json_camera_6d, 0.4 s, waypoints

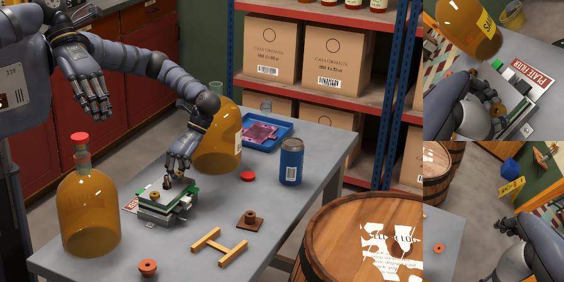R -260 -78 1266, 0 88 47, 68 35 -64, 96, tips 15 -12 123, 21 106 124, 4 106 125, -13 107 122, -28 104 102. L -94 94 1720, 0 88 48, 71 -34 62, 18, tips 24 -31 123, 23 -65 125, 5 -62 124, -10 -42 56, -22 -41 51. Camera 987, 0 -88 -47
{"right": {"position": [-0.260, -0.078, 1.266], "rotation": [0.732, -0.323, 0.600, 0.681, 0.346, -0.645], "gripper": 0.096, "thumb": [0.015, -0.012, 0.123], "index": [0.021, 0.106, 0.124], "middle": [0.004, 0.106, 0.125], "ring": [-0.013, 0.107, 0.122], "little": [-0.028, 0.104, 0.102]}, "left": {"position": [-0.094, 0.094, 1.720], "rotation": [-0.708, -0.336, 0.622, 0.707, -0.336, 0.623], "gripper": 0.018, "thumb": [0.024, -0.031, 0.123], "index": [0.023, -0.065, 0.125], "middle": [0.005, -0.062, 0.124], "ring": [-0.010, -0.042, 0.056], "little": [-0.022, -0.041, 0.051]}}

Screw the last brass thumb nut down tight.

{"right": {"position": [-0.261, -0.080, 1.267], "rotation": [0.731, -0.323, 0.601, 0.682, 0.345, -0.645], "gripper": 0.096, "thumb": [0.015, -0.012, 0.123], "index": [0.021, 0.106, 0.124], "middle": [0.004, 0.106, 0.125], "ring": [-0.013, 0.107, 0.122], "little": [-0.028, 0.104, 0.102]}, "left": {"position": [-0.096, 0.092, 1.721], "rotation": [-0.692, -0.345, 0.634, 0.722, -0.329, 0.609], "gripper": 0.003, "thumb": [0.020, -0.044, 0.119], "index": [0.022, -0.057, 0.123], "middle": [0.005, -0.057, 0.122], "ring": [-0.010, -0.043, 0.056], "little": [-0.021, -0.041, 0.052]}}
